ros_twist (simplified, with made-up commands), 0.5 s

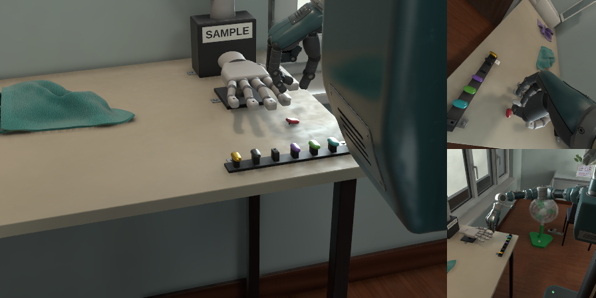R 614 3 97, 13 -2 -99, 3 100 -1, 15, tips 18 25 124, 24 63 125, 4 47 121, -9 33 67, -20 34 60. Base. Camera -444 301 534, 88 -15 -46, -17 -98 -2

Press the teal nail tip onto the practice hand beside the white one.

twist: {linear: {x: -0.157, y: -0.075, z: -0.049}, angular: {x: 0.09, y: -0.53, z: -0.03}}
gripper: {position: 0.013}
thumb: {thumb_x: -0.002, thumb_y: -0.002, thumb_z: 0.000}
index: {index_x: -0.003, index_y: -0.001, index_z: 0.001}
middle: {middle_x: 0.000, middle_y: 0.000, middle_z: 0.000}
ring: {ring_x: 0.000, ring_y: 0.000, ring_z: 0.000}
little: {little_x: 0.000, little_y: 0.000, little_z: 0.000}
cmd_vel: {linear: {x: 0.000, y: 0.000}, angular: {z: -0.002}}
